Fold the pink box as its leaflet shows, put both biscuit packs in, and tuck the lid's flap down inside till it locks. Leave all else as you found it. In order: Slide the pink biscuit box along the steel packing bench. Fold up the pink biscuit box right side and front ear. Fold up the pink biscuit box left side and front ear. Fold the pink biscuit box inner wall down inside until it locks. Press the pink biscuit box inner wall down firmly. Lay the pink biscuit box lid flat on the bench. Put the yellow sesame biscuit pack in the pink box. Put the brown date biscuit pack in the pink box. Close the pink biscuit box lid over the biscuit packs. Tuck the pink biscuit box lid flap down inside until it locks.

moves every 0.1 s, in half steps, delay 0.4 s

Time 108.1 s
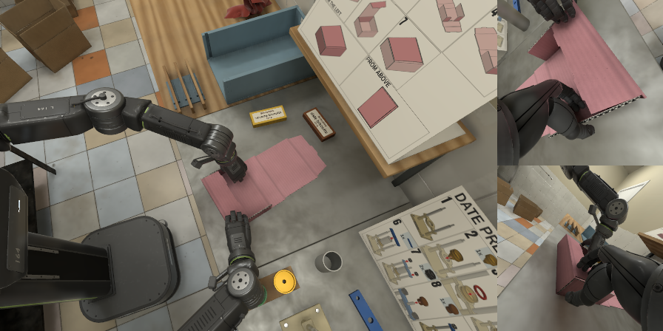C567 R484692281493592538486461591048t512510604i518569605m504572605r490569602l477570592e437652199 L479701328475589537435456562032t512488605i517445604m503442603r489444602l477441592e406642347

R473506524503546512500
R472506528503546510500
R475504529504540509500i500502500
R472504528504536509500m501499500
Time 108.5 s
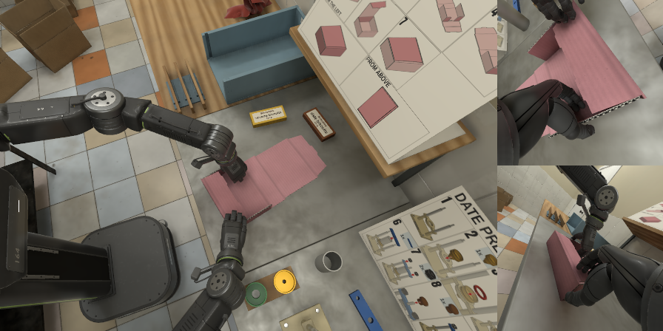C567 R482692283497592540513461591044t512510604i517566605m503568605r490569602l477571592e435650190 L479701328475589537435456562032t512488605i517445604m503442603r489444602l477441592e406642347

R470504528504532509500m501500500
R467504531504534509500
R473502530504536507500m500500501
R485502521503528505500
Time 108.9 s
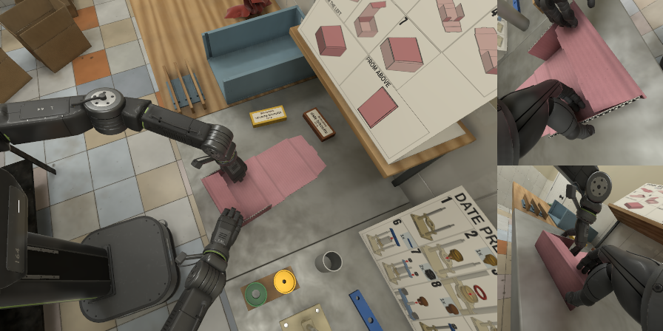C567 R479693287503591542538461583044t512510604i517567605m503566605r490569602l477571592e435644186 L479701328475589537435456562032t512488605i517445603m503442603r489444602l477441592e406642347

hold
hold
R497504503500502500500
hold
